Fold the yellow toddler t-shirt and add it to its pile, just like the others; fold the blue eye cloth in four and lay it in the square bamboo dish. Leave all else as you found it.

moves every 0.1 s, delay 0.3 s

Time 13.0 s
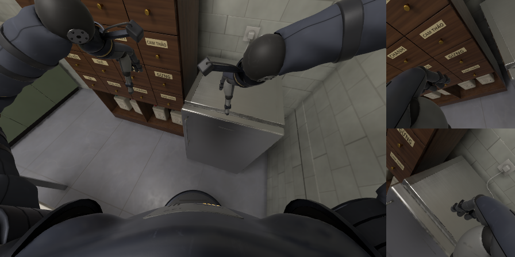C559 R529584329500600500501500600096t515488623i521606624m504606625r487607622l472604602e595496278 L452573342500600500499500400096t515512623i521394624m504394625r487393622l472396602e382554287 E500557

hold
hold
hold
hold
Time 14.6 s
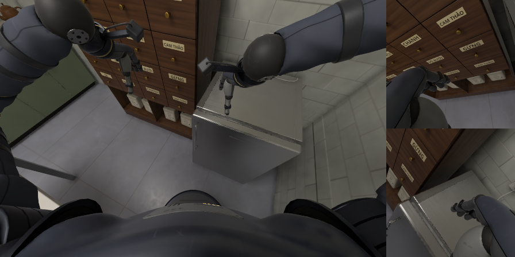C559 R529583329500600500501500600096t515488623i521606624m504606625r487607622l472604602e596496276 L452573343500600500499500400096t515512623i521394624m504394625r487393622l472396602e383554290 E500557

B542503570
L499500500 B544503576
B546503578
B547504579
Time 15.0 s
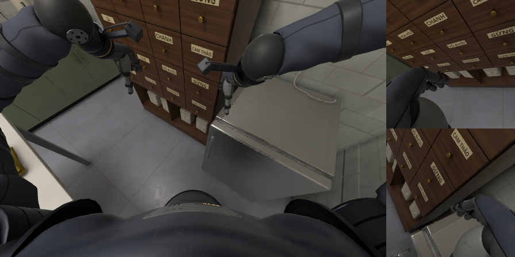C559 R528583329500600500501500600096t515488623i521606624m504606625r487607622l472604602e597496275 L451573342500600500499500400096t515512623i521394624m504394625r487393622l472396602e383554290 E500557

B549504583
B549504582
R499500500 B549504582
B549504582
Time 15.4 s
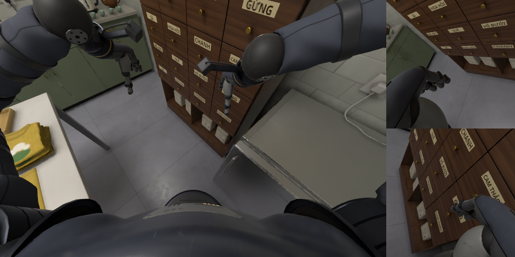C559 R528583329500600500501500600096t515488623i521606624m504606625r487607622l472604602e597496274 L451573342500600500499500400096t515512623i521394624m504394625r487393622l472396602e383554290 E500557

L499500499 B549504581
B547504578
B545504575
B543503571
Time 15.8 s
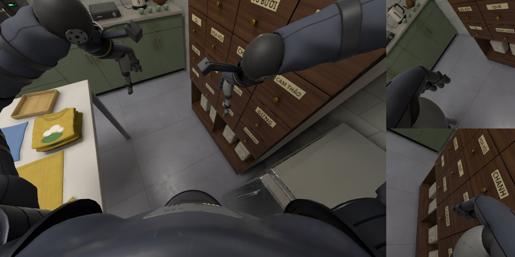C559 R528583329500600500501500600096t515488623i521606624m504606625r487607622l472604602e597496274 L451573342500600500499500400096t515512623i521394624m504394625r487393622l472396602e383554289 E500557

B540503566
B537503562
B533503557
B530502549
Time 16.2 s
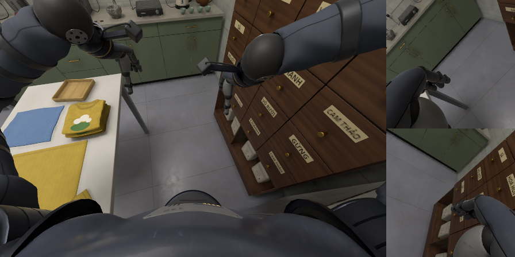C559 R528583329500600500501500600096t515488623i521606624m504606625r487607622l472604602e597496275 L451573342500600500499500400096t515512623i521394624m504394625r487393622l472396602e383554289 E500557

B526502541
L502499499 B522502535
B517501529
R501499498 B512501520
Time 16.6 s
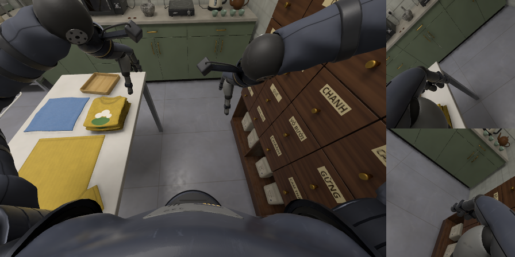C559 R529583329500600500501500600096t515488623i521606624m504606625r487607622l472604602e596496276 L451573342500600500499500400096t515512623i521394624m504394625r487393622l472396602e383554288 E500557

B507501513
R502499498 L501499499 B504501507
B506501503
B515501502
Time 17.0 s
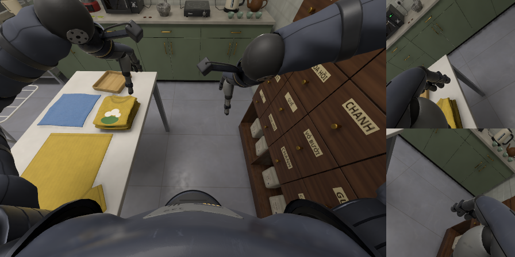C559 R529583329500600500501500600096t515488623i521606624m504606625r487607622l472604602e596496278 L452573342500600500499500400096t515512623i521394624m504394625r487393622l472396602e382554288 E500557

B526501501
B537501496
B547500493
B555500493
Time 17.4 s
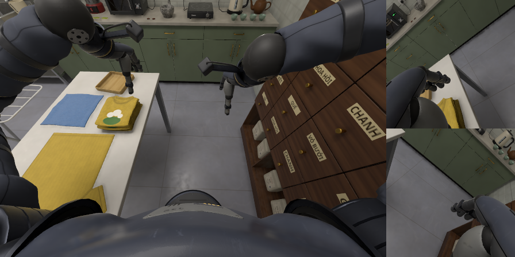C558 R529583329500600501501499600096t515488623i521606624m504606625r487607622l472604602e596496279 L451572343500600501499501400096t515512623i521394624m504394625r487393622l472396602e382555290 E500557

R501501501 L502500501 B561500494
B565499494
B567499494
B567499496
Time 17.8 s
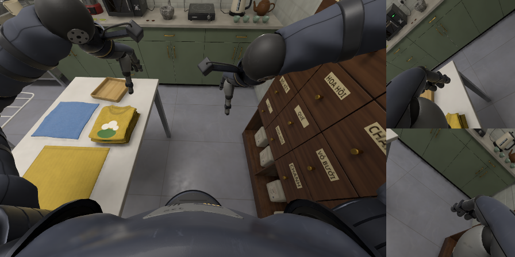C559 R529583329500600500501500600096t515488623i521606624m504606625r487607622l472604602e595496276 L452573343500600500499500400096t515512623i521394624m504394625r487393622l472396602e381555286 E500557

L500500500 B565499497
B562499497
B556499498
B549499499
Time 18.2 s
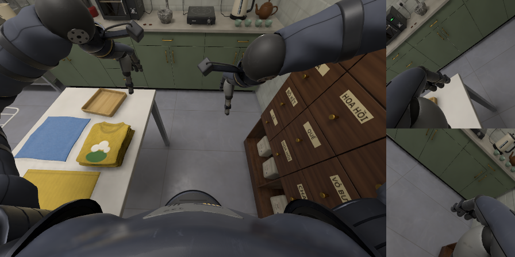C559 R529584329500600500501500600096t515488623i521606624m504606625r487607622l472604602e596496275 L452573342500600500499500400096t515512623i521394624m504394625r487393622l472396602e382554285 E500557

B540499499
B530499500
B519499501
hold
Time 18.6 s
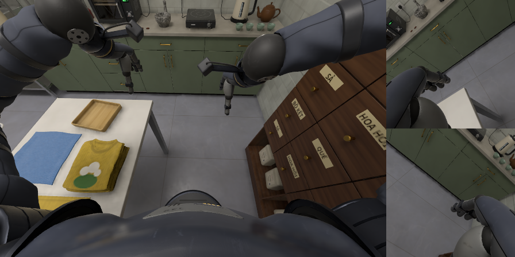C559 R529584329500600500501500600096t515488623i521606624m504606625r487607622l472604602e596496276 L452573342500600500499500400096t515512623i521394624m504394625r487393622l472396602e382554286 E500557

B501499505
B499499511
B500499519
B501499525
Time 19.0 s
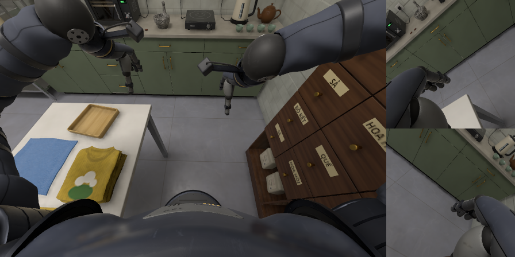C559 R529584329500600500501500600096t515488623i521606624m504606625r487607622l472604602e595496279 L452573342500600500499500400096t515512623i521394624m504394625r487393622l472396602e382554288 E500557

R499501502 B501499531
L499500500 B501499537
R499499499 B501499543
L499499498 B502499549
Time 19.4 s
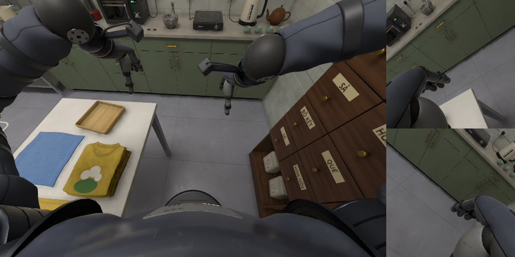C559 R529583329500600500501500600096t515488623i521606624m504606625r487607622l472604602e596496278 L452573342500600500499500400096t515512623i521394624m504394625r487393622l472396602e382554290 E500557

B502499555
L499501501 B502499560
B502499564
R499500499 B502499568
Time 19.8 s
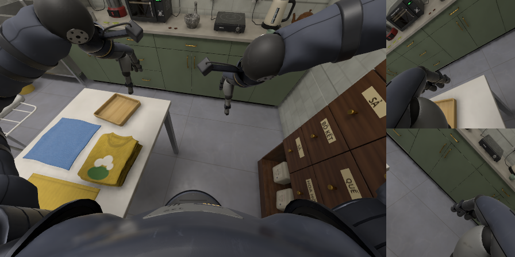C559 R529583329500600500501500600096t515488623i521606624m504606625r487607622l472604602e597496278 L451573342500600500499500400096t515512623i521394624m504394625r487393622l472396602e383554291 E500557

B502499573
B503499576
B503499579
L499500500 B503499582
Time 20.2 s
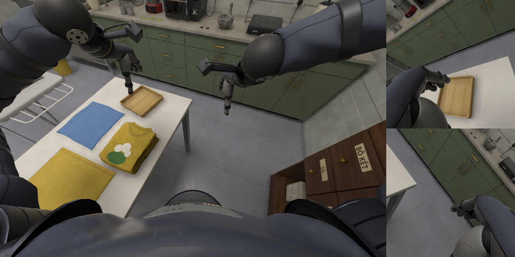C559 R528584329500600500501500600096t515488623i521606624m504606625r487607622l472604602e597496277 L451573342500600500499500400096t515512623i521394624m504394625r487393622l472396602e383555292 E500557

B503499585
B503499586
B503499587
B504499587
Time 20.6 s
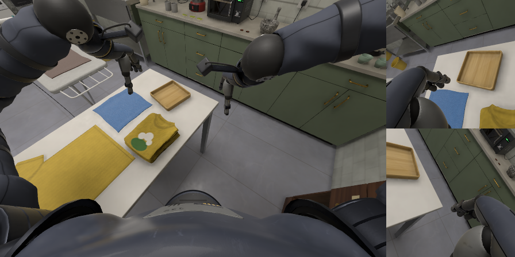C559 R528584329500600500501500600096t515488623i521606624m504606625r487607622l472604602e597496276 L451573342500600500499500400096t515512623i521394624m504394625r487393622l472396602e383555292 E500557

B504499586
B504499586
B503499585
B503499583
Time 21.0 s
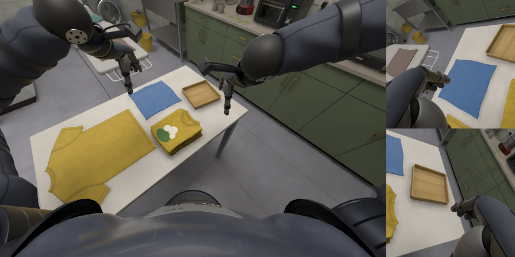C559 R528584329500600500501500600096t515488623i521606624m504606625r487607622l472604602e597496276 L451573342500600500499500400096t515512623i521394624m504394625r487393622l472396602e384555292 E500557

B503499580
B504499576
B504498573
B503498569
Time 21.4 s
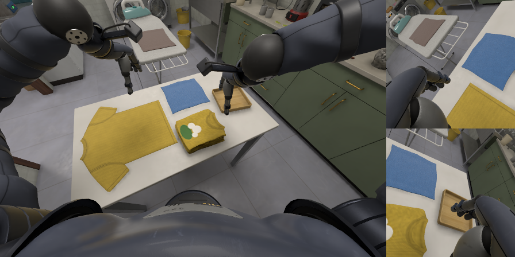C559 R528584329500600500501500600096t515488623i521606624m504606625r487607622l472604602e597496277 L451573342500600500499500400096t515512623i521394624m504394625r487393622l472396602e384555292 E500557

B503498565
L501499499 B503498559
B503498554
B503498548
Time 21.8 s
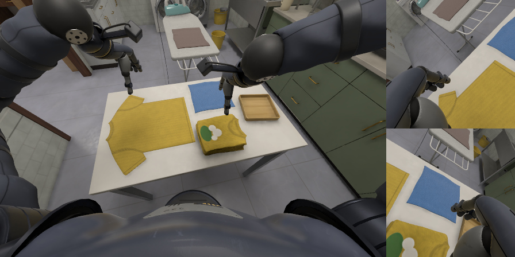C559 R528584329500600500501500600096t515488623i521606624m504606625r487607622l472604602e597496277 L451573342500600500499500400096t515512623i521394624m504394625r487393622l472396602e383555291 E500557

B503498542
R501500500 B502498536
B502498529
B502498522
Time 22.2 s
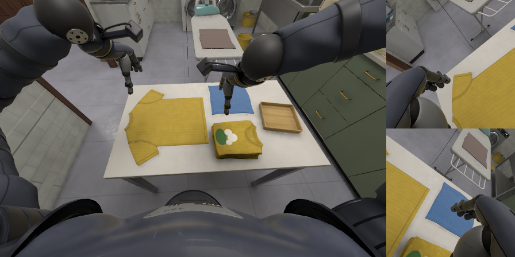C559 R528584329500600500501500600096t515488623i521606624m504606625r487607622l472604602e596496278 L451573342500600500499500400096t515512623i521394624m504394625r487393622l472396602e383555290 E500557

B501498515
R502500500 L502500501 B500498509
hold
hold
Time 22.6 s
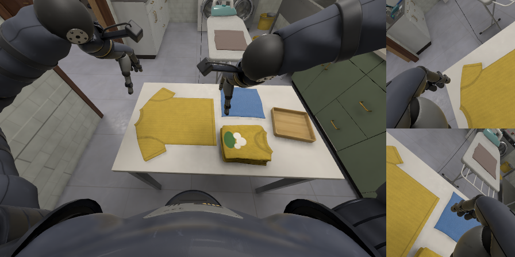C559 R529583329500600500501500600096t515488623i521606624m504606625r487607622l472604602e596496279 L451573342500600500499500400096t515512623i521394624m504394625r487393622l472396602e382555289 E500557

hold
hold
hold
hold
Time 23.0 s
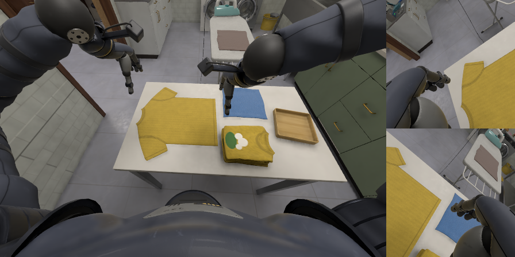C559 R529583329500600500501500600096t515488623i521606624m504606625r487607622l472604602e596496280 L452573343500600500499500400096t515512623i521394624m504394625r487393622l472396602e382555289 E500557

R499502499500499500500r500499500l500499500 L500504499r500501500l500501500 B500500500
R499505498t500505502i500497501m500499500r500497500l500498501e504508506 L500508499500501500500t500495501i500502501m500501500r500503500l500502501
R498507498500498500500t500503501m500497500e506512509 L500511500t500497501m500503500
R498509498500498500500t500507502i500496501r500496500l500497502e505512509 L500512500500502500500t500493502i500505501m500504500r500504500l500502502
R498510497500498500500t500502500i500497500m500497500l500500501e504511508 L500514499t500499500i500503501l500500501
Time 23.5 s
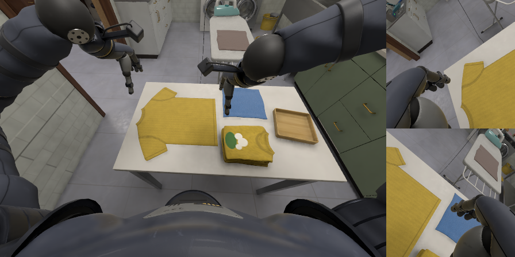C559 R529584329500600500501500600096t515488623i521606624m504606625r487606622l472604602e596496280 L452573342500600500499500400096t515512623i521394624m504394625r488393622l472396602e382555289 E500557

R497510496500497500500t500505501i500497501m500499500r500495500l500496502e504512509 L499516497500502500500t500494501i500502501m500501500r500504500l500504502
R497510496500497500500t500514502i500493502m500496501e504512509 L499517497500502500500t500488502i500506502m500502501
R497512497500497500500t500503500i500495500m500495500r500495500l500496502e503512510 L499518497500502500500t500497500i500503500m500505500r500505500l500503502
R497514497500497500500i500499499r500496500 L500519497500502500500i500500499l500499500
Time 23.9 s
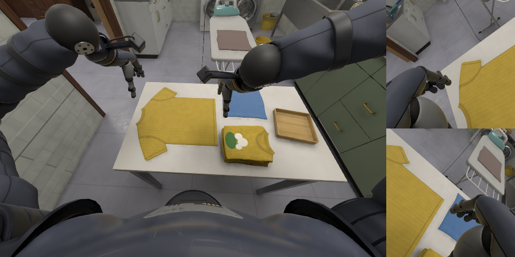C559 R528587328500600500498500600093t515494625i521601626m504603625r488602622l472602604e598501283 L452579342500600500497500400093t515506625i521399626m504397625r488398622l472398604e380557287 E500557

R497514497500496500500t500497498i500498498m500493499r500495500l500497501 L500519496500503500500t500503498i500501498m500504499r500505500l500503501
R497514496500496500500t500500499m500495500r500495500 L500520495500503500500t500499499i500503498m500505500r500504500
R497515496500496500500t500506500i500496500m500495500r500495500l500497501e502514509 L499521494500503500500t500497499i500505498m500505500r500505500l500505502
R497516496500496500500t500505500i500494500m500495500r500495500l500496501 L499522494500503500500t499495500i500502499m500505500r500505500l500503501
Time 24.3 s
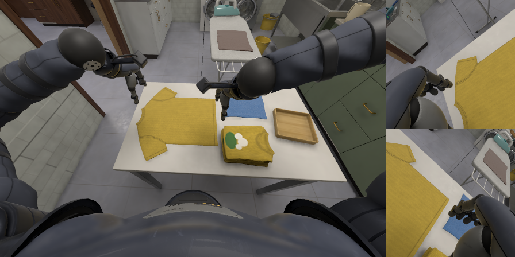C559 R526593326500600500493500600082t515500625i521595626m504598625r488596622l472595607e599506287 L451587341500600500494500400082t515501625i521405627m504402625r488403622l472401605e378560284 E500557

R498516496500496500500t500508500i500494500m500491500r500495500l500492501 L499522494500503500500t499494500i500505500m500505500r500505500l500504501
R498517496500496500500t500503500i500495500m500495500r500495500 L499522493500503500500t500494500i500506500m500505500r500505500
R497517497500495500500t500507500i500494500m500492500r500495500l500494500e503518510 L499522492500503500500t500495500m500505500r500505500l499502500
R497517497500495501500t500509500i500495500m500495500r500495500l500496500 L499522491500503500500t500495500i500505500m500505500r500505500l499500499
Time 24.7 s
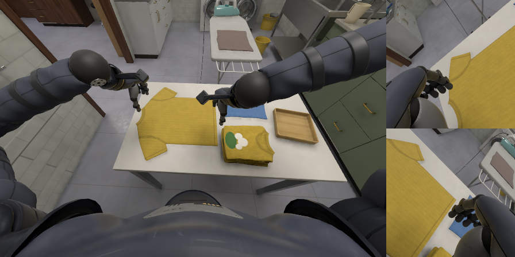C559 R525599325500600500487500599073t515503625i521591625m504591625r488590622l472591608e599511291 L451595339500600500489500401075t515498624i521409625m504408625r488409622l473410609e376564281 E500557

R499518498500496501500t500507500i500492500m500492500r500492500l500494500e505521508 L499522491500503500500t500495500i500505500m500508500r500505500l499502499
R499519498500496500500t500508500i500495500m500495500r500495500l500494500e503519508 L499523490500503499500t500495500i500505500m500505500r500505500l499503498
R499518498500495500500t500507500i500492500m500492500r500492500l500494500e503517506 L498522490500503499500t500492500i500505500m500505500r500505500l499495499
R499518498500495500500t500508500i500495500m500495500r500495500l500494500e505521506 L498521490500504500500t500496500i500505500m500505500r500505500l500490499
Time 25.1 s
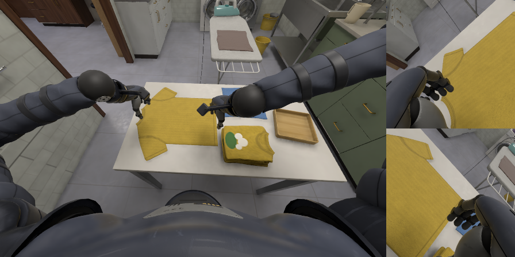C559 R524606324500600500480500598056t515511625i521583625m504582625r488583622l473582609e600518295 L451605336500600500484500401062t515491624i521415625m504414625r488416621l473417611e374567276 E500557

R500518499500496500500t500503500i500495500m500495500r500495500e507525505 L499521490500504500500t500496500i500505500m500505500r500505500
R500518500t500503500i500495500m500496500r500496500e503523506 L500520490t500496500i500505500m500505500r500505500
R500518500500499500500t500505499i500497500m500498500 L499520489500501500500i500504500m500504500
R500517500t500502500i500498500m500498500 L498519488t500496500m500503500
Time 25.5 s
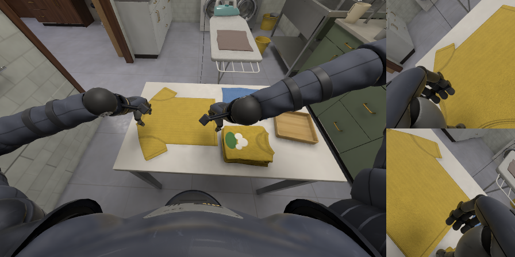C559 R524614323500600500474500596039t515521625i521574625m504574625r488574622l472574609e601527298 L450615331500600500479500402047t515484624i521422625m504421625r488422622l472412610e372569271 E500557

R500517500t500505499i500497500m500498500e503521503 L498519487t500495500i500503500
R500517499t500499500i500499500m500499500e506526502 L499518486t500499500i500501500l500501500
R501517499e504522502 L500517485t500497500i500503500m500502500l500510500
R501517500e500515503 L500515485t500501500i500499500m499500500l499513500
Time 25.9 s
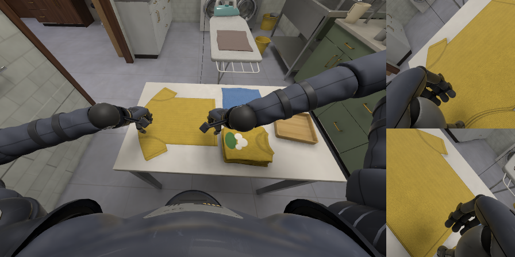C559 R523622323500600500471500596030t515525624i521570625m504570625r488570622l472572609e602535300 L449624327500600500477500403038t515480624i521427625m504427625r488427622l473411609e370572267 E500557

R501516500e498511503 L499516485
R500515500 L499515485m500499500
R501515500 L499513484
R501514500 L500512485
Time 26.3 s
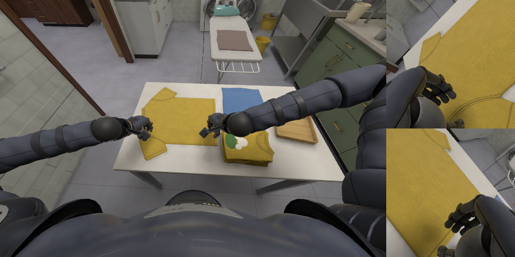C559 R524630323500600500471500596030t515525624i521569625m504569625r488570622l472572609e603544301 L449631320500600500477500403033t515477624i521430625m504428625r488427622l473422610e369573263 E500557

R501513499e504517499 L500512486
R501511499e505517498 L500511486
R502511500e503515497 L499509487
R501510501 L499508488
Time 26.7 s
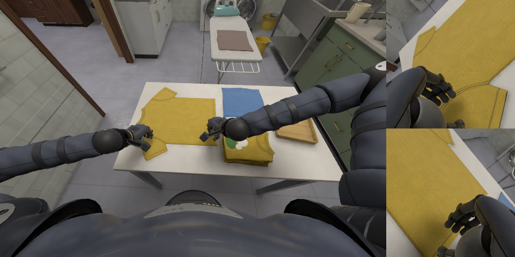C559 R524636323500600500471500596030t515524624i521569625m504569625r488570622l472572609e602549302 L449637314500600500477500403036t515479624i521428625m504427625r488427622l472425610e368574260 E500557

R501509500 L500507490
R501507500 L500507491
R501506500 L500506492
hold
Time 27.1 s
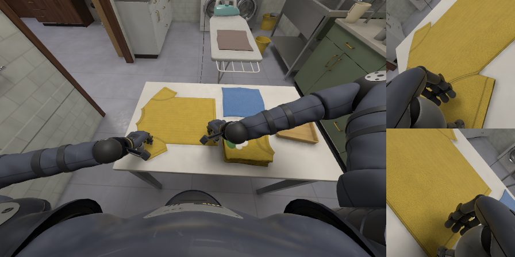C559 R524640323500600500471501596030t515524624i521569625m504569625r488570622l472572609e604554302 L448640308500600500477500403036t515479624i521428625m504427625r488427622l472425610e368575257 E500557

R500501500
hold
hold
R500502500 L500501500
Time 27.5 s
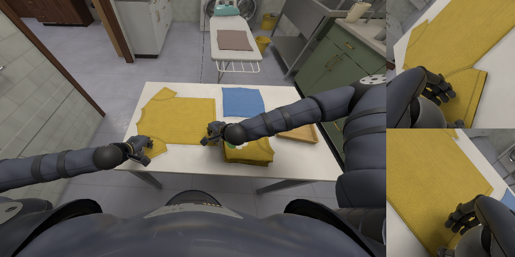C559 R525643323500600500471500596030t515524624i521569625m504569625r488570622l472572609e604556302 L448643305500600500477500403036t515479624i521428625m504427625r488427622l472425610e367576256 E500557

R500503499501500500500 L499503500
R500504499 L499505500
R500505500 L499505500
R500506500501500500500 L499506500
R500507500 L499506500e501499502
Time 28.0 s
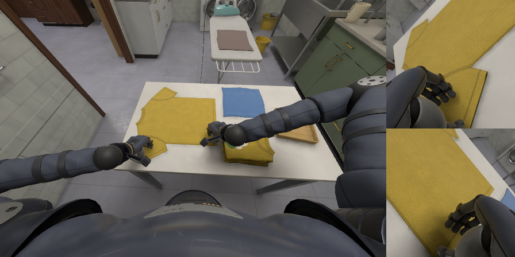C559 R525644323500600500471500596030t515524624i521569625m504569625r488570622l472572609e604557302 L448644305500600500477500403036t515479624i521428625m504427625r488427622l472425610e367576256 E500557

R500506500501500500500 L499506500
R500505500 L499506501
R500505499 L499505500
R500504499 L499504499
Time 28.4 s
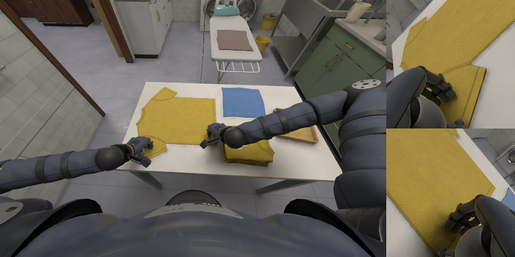C559 R525647323500600502471499596030t515524624i521569625m504569625r488570622l472572609e603560302 L448646305500600500477500403036t515479624i521428625m504427625r488427622l472425610e368576256 E500557

R500505499500500500500
L499504500
R501504500500500500500 Li501500500
Lm500500501
